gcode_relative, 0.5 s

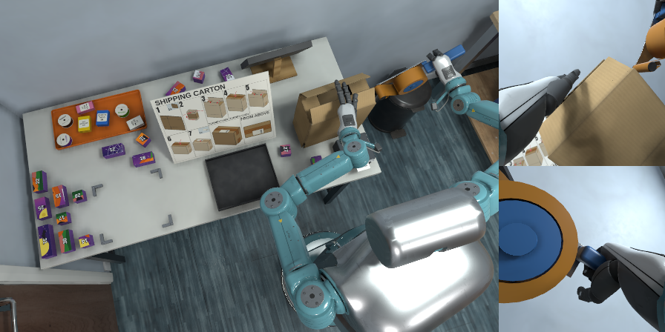R 515 -610 1038, 75 -38 -53, 63 18 76, 0, tips 1 31 121, 16 38 71, 6 39 67. L 493 -198 1045, 44 -20 -87, -80 35 -48, 29, tips 56 -104 74, 27 -144 97, 4 -153 102. Base. Camera 173 343 2226, 26 -14 -96, -51 -86 -1

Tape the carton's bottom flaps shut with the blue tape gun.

T1 G91 G1 X2.8 Y6.8 Z-2.6 A0.5 B0.2 C-0.5 S0.0
T2 G91 G1 X-2.3 Y1.7 Z-37.5 A-0.1 B0.0 C0.6 S29.4
